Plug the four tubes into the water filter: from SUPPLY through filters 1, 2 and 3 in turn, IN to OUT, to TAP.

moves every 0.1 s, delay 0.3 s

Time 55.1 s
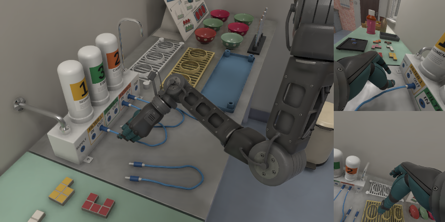C541 R506583488490599498423493563096t515488623i521606624m504606625r487607622e567567551 L467665409432571520528500596011t515472624i515435625m507457574r490460566e561631355

L528507478500492500500
L522507483500494500500
L516506488500496500500
L510504491500497500500e515499501
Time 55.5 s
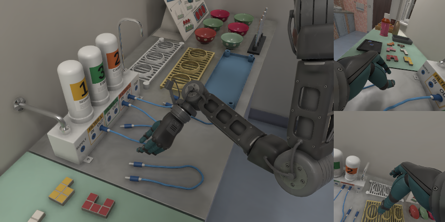C541 R506583488490599498423493563096t515488623i521606624m504606625r487607622e567567551 L482666397430571511515500599011t515472624i515435625m507457574r490460566e573628347

L504503496e513502506
Le509503507
hold
hold
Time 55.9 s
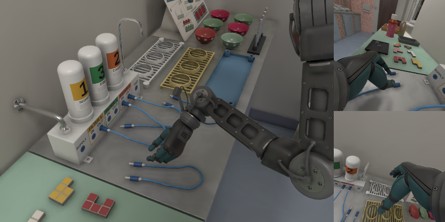C541 R506583488490599498423493563096t515488623i521606624m504606625r487607622e567567551 L488669392430571507509500600011t515472624i515435625m507457574r490460566e580627345

hold
L495507501
L489514501500501500500
L483519502500502500500
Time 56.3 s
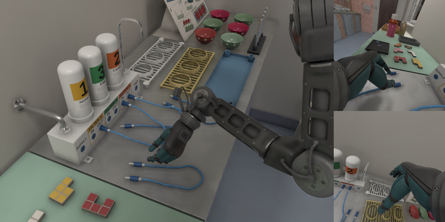C541 R506583488490599498423493563096t515488623i521606624m504606625r487607622e567568551 L488669392430571507509500600011t515472624i515435625m507457574r490460566e582628347

L481522502500503500500
L485522502
L491520501
L495515501
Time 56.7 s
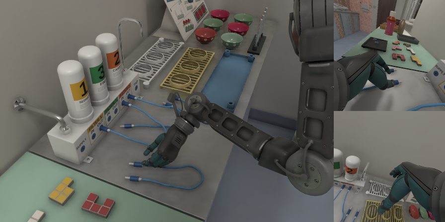C541 R506583488490599498423493563096t515488623i521606624m504606625r487607622e567568551 L483675392430571508511500599011t515472624i515435625m507457574r490460566e580629349

L497511500
L499506500
Li500501500
Lt500496499i501504499m500500499r500500499
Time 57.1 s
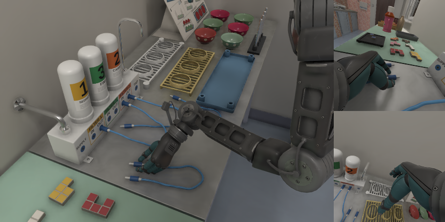C541 R506583488490599498423493563096t515488623i521606624m504606625r487607622e567568551 L479683393430571509512500599011t515472624i515435625m507457574r490460566e577630352

Lt500491498i501508498m500500497r500500497
Lt501486496i502514496
L501502501t501478492i503520492m500500497r500500497
L501501500t502473488i505526487m500500497r500500497
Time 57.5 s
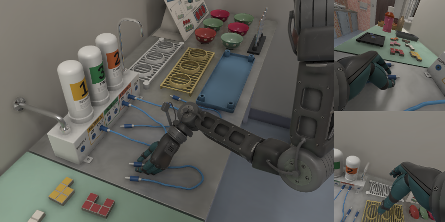C541 R506583488490599498423493563096t515488623i521606624m504606625r487607622e567568551 L478683393429570509512500599009t516471624i516437625m507457573r490460566e577631352

Lm500500497
Lt502473488i505526487m500500497r500500497
Lm500500497r500499497
L501499501i505527487m500500497e497499498
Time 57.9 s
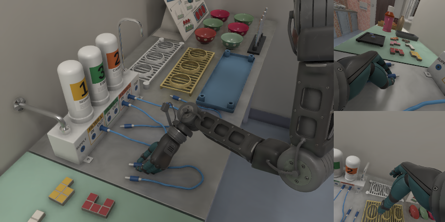C541 R506583488490599498423493563096t515488623i521606624m504606625r487607622e567568551 L478684393430570509512500599002t517466622i516442624m507457569r490460562e577631352

L499493502m500500497r500499497
L494486504500502500500t501476490i504524489m500500497
L485480508500506500500t500484494i502517493r500499498
L476478513500509500500t500490497i500510496m500499498
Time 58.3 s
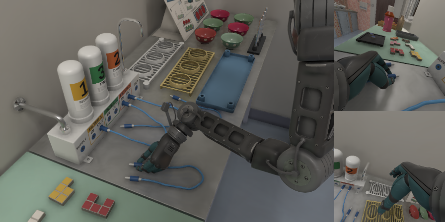C541 R506583488490599498423493563096t515488623i521606624m504606625r487607622e567568551 L479683393430571509512500599001t517466623i516441624m507456566r490459558e576630352

L467483519500512500500t502490497r500499499e475499500
L463490523500513500500m500499499r500499499e470499503
L463495522500512500500t503487496i502512496e472499505
L468496519500511500500t503484495i503515495
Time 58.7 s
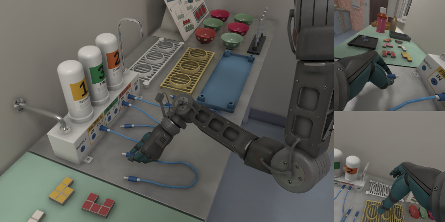C541 R506583488490599498423493563096t515488623i521606624m504606625r487607622e567568551 L471675398431571516522500598003t515466623i516441624m507456563r490458556e572630351

L475497514500507500500t502480493i503518493
L481499510500504500500t503478491i504522490
L489500506t501486495i502515494
L494500503t501490497i502511496
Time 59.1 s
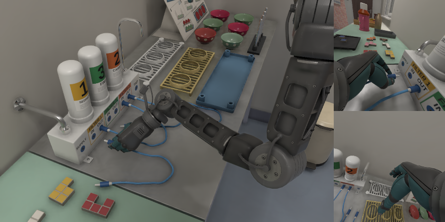C541 R506583488490599498423493563096t515488623i521606624m504606625r487607622e567567551 L456673407435571527538500592003t516466623i516441624m507455562r490457555e560630353

hold
L499500501
hold
L500500500t502487496i502512496
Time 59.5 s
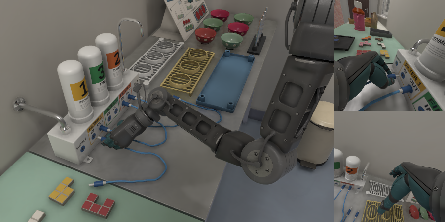C541 R506583488490599498423493563096t515488623i521606624m504606625r487607622e567567551 L451673410436571529540500592003t516466623i516441624m507455562r490457555e556630356

hold
hold
L498501501500499500500
L496501502499499499500
L493500504
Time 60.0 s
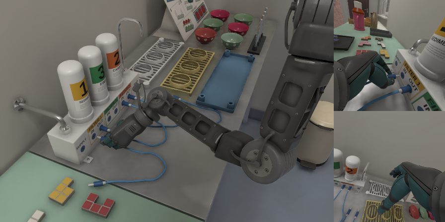C541 R506583488490599498423493563096t515488623i521606624m504606625r487607622e567567551 L451673410436571529540500592003t516466623i516441624m507455562r490457555e556630356

L490500505
L490500504
L492500503
L495499502
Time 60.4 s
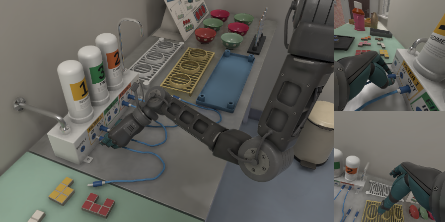C541 R506583488490599498423493563096t515488623i521606624m504606625r487607622e567567551 L449673411436572527539500592003t516466623i516441625m507455562r490457555e554630358

L495499503t502486496i502515495
L495500503t503483494i503518493e494499501
L495500504t503480492i504521491
Lt503477491i504524489
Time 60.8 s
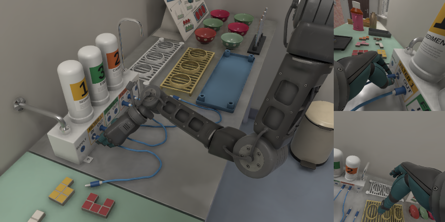C541 R506583488490599498423493563096t515488623i521606624m504606625r487607622e567567551 L447673412436572527539500592003t516466623i516441625m507455562r490457555e552631360

L496499504t504474489i504527487
Lt504472488i502530484
L496498505
L495499506t505472487
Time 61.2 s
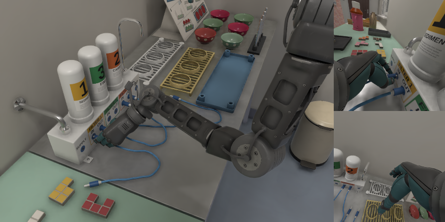C541 R506584488490599498423493563096t515488623i521606624m504606625r487607622e567568551 L446674412436572527539500592002t517465623i520441625m507455562r490457555e551630361

L493498507t506472487i506529485
L491498508
L490497509
L491497510t504472487
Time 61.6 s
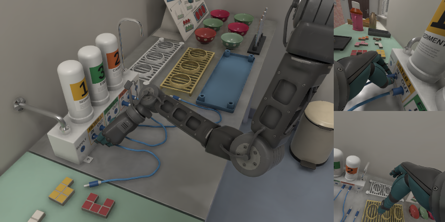C541 R506584488490599498423493563096t515488623i521606624m504606625r487607622e567568551 L445673413436572527539501592001t515465623i516441625m507455562r490457555e550630362

hold
L497499505
L499500501
L500501499
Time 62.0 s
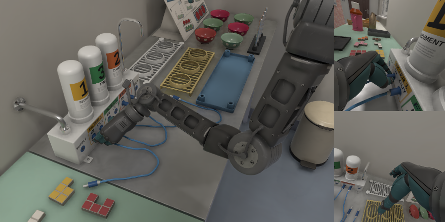C541 R506584487490599498423493563096t515488623i521606624m504606625r487607622e567568551 L444673413436572526539501592001t515464623i516440625m507455562r490457555e549630363

L501501498
L501501499
Lt503475489i505527488
Lt502483493i504519492r500499500
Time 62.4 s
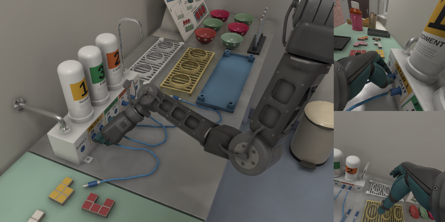C541 R506583488490599498423493563096t515488623i521606624m504606625r487607622e567568551 L444673413436572527539500592001t515464623i516440625m507455562r490457555e550630362

L501501499t501489497i502513496
Lt500489496
hold
L500501500t500493498i501506498
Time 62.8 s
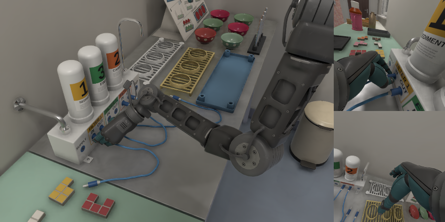C541 R506583488490599498423493563096t515488623i521606624m504606625r487607622e567568551 L444673413436572527539500592002t516465623i518440625m507455562r490457555e550630362

Lt501499500i501500500
L500501500t501501500i501498500
Lt501503500i501496500
hold
hold
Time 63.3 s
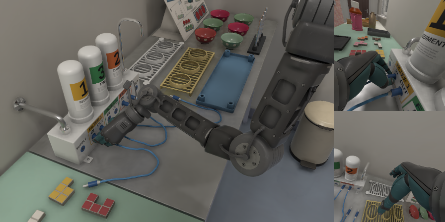C541 R506583488490599498423493563096t515488623i521606624m504606625r487607622e567568551 L444673413436572527539500592004t516466624i516440625m507455562r490456555e550630361

L502496499t500502500i499500500m500501502r500501502
L505489497500499500500t499502500i499500500m500501506r500501505
L509484493500495500500i498499500m499500507r500501505
L510483488500489500500m499499507r500501505
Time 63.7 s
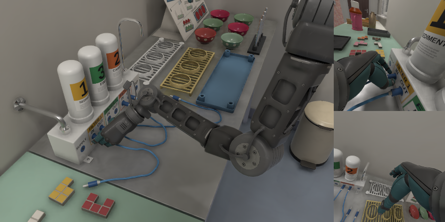C541 R506583488490599498423493563096t515488623i521606624m504606625r487607622e567568551 L444673413436572527539500592008t517469624i517436625m507455562r490456555e550630361

L511487483500485500500m500500503r500501505e505502503
L510491478500484501500t499501501m500500502r500501504
L509495475500483501500m500500502r500502504
L508498474500483500500
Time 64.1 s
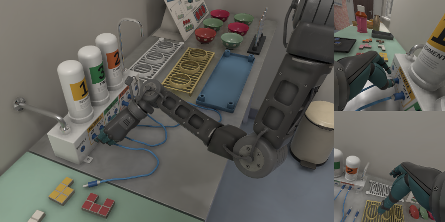C541 R506583488490599498423493563096t515488623i521606624m504606625r487607622e567568551 L447668409434572522532500595010t516471624i516435625m506456569r490458561e553631361

L507500475500483500500m500500502
L507501473500483500500m500500502
L507503474500483500500
L507505475500483500500m500500502
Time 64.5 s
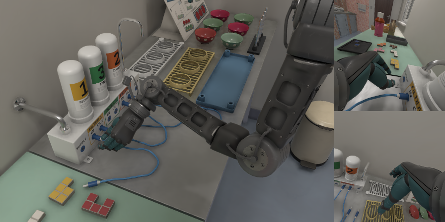C541 R506583488490599498423493563096t515488623i521606624m504606625r487607622e567568551 L451665399430571505508500600011t515472625i515435625m506456572r490460566e555632363

L506506479500485500500e504503514
L505506483500488500500e505503515
L504505487500491500500
L502503491500493500500
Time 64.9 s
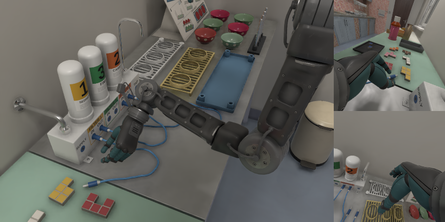C541 R506583488490599498423493563096t515488623i521606624m504606625r487607622e567568551 L454666386431571488482500598011t515472625i515435625m506456574r490460566e556633366

L501503494500496500500
L500502498
L499501499
hold
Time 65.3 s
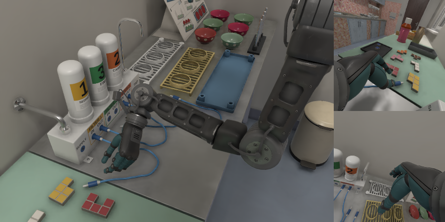C541 R506583488490599498423493563096t515488623i521606624m504606625r487607622e567567551 L456668380433571478468500595011t515472625i515435625m506456574r490460566e558634371

hold
hold
L495506499
L489513496
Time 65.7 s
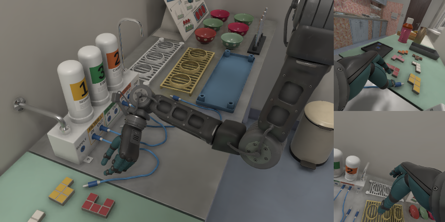C541 R506583488490599498423493563096t515488623i521606624m504606625r487607622e567567551 L456669379433571477467500594011t515472625i515435625m506456574r490460566e557634371

L483519494500501500500
L481522494500502500500
L485522495
L490520497
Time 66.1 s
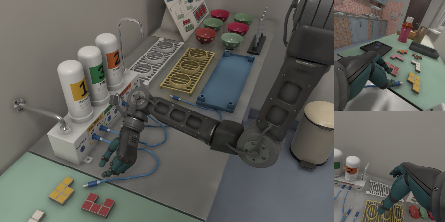C541 R506583488490599498423493563096t515488623i521606624m504606625r487607622e567567551 L454671379433571477467500594011t515472625i515435625m506456574r490460566e556634371

L495516499
L497511500
L499506499
hold
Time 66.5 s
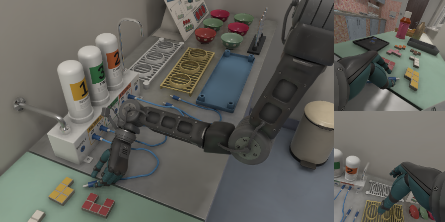C541 R506583488490599498423493563096t515488623i521606624m504606625r487607622e567567551 L447681376433571478469500595011t515472625i515435625m506456574r490460566e551633373

hold
Lt499494500i500503501
hold
Lt499494500i500505500
Lt499494500i500507500
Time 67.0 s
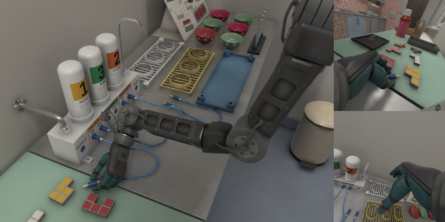C541 R506583488490599498423493563096t515488623i521606624m504606625r487607622e567567551 L446683376433571478469500595011t516472625i515435625m506456574r490460566e550632374

Lt499498500i500507500
Lt500488496i502513496m500500498r500500499
Lt502475489i504524488m500500497r500500497
Lt504465483i507532482m500500497
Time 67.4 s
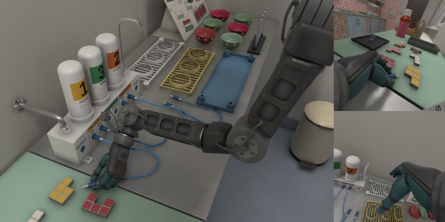C541 R506583488490599498423493563096t515488623i521606624m504606625r487607622e567567551 L446683376433571478469500595004t516467625i515438626m506456575r490460566e550632374

Li503531483m500500497r500500497
L501502500i498531483m500500497r500500497
Li504532483m500500497
Lm500500497r500500497
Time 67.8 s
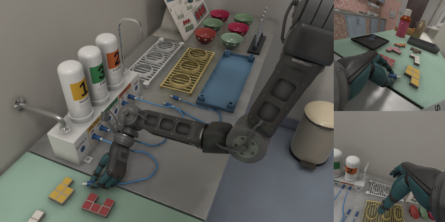C541 R506583488490599498423493563096t515488623i521606624m504606625r487607622e567567551 L446683376433571478469500595000t515465624i524442626m506456572r490460564e550632374

L502502500
L502497501500502500500m500500497r500499497
L502492502500504500500
L501487502500507500500t505470486i505529485m500500497r500499498
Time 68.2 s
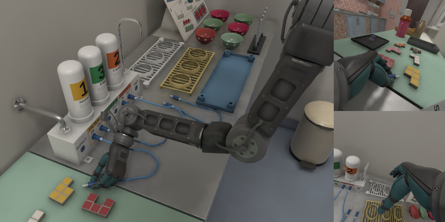C541 R506583488490599498423493563096t515488623i521606624m504606625r487607622e567567551 L446683376433571478469500595001t515465624i516441625m507456568r490460561e550632374

L500485502499511500500t504477491i504522491m500500497r500499498e509500480
L501486504499515500500t503484494i502516494
L501486507500517500500m500499498r500499499
L501488510500517500500r500498499
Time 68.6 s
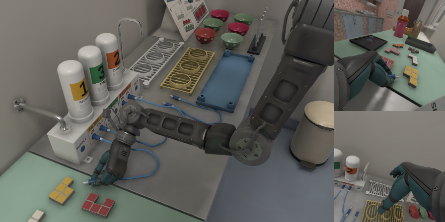C541 R506583488490599498423493563096t515488623i521606624m504606625r487607622e567567551 L447680377431571482474499597001t513465624i516441625m507456565r490459558e552633372

L501491513500518500500
L501494514500518500500
L501497515500517500500
L501499516500517500500e503494481
